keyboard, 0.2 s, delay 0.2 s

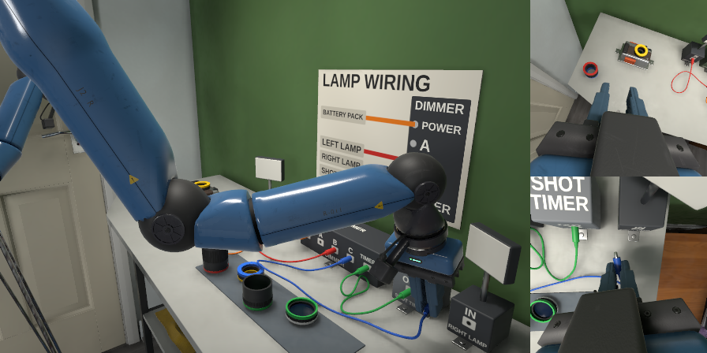R 250 365 503, 25 96 15, 72 -8 -69, 11. L -474 172 1100, 53 70 48, 67 0 -74, 30. Base. Camera 448, -1 29 96, 100 2 0

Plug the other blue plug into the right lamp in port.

R> d13 f9 w1 i1 e2 j1 x11
